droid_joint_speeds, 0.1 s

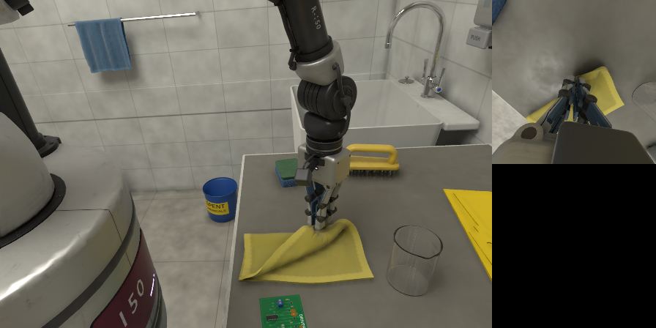R joints -34 60 98 0 21 -10, 431 266 897, 0 1 -100, 69 -72 0, 5. Torso joints 216. Camera 336 -244 1323, -8 86 -50, 100 5 -8

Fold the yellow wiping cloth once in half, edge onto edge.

[0.11, -0.30, 0.30, -0.05, -0.01, 0.56, 1.00, 0.000]
